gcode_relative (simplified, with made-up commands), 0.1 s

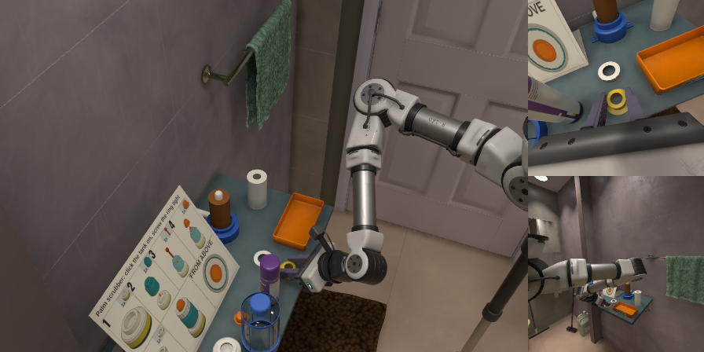R 675 115 22, 75 -20 -63, -26 -96 0, 31. Camera 514 788 1037, 22 -66 -72, -95 -31 0

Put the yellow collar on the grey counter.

G91 G1 X0.0 Y-0.1 Z0.0 A0.0 B0.0 C0.0 S47.6
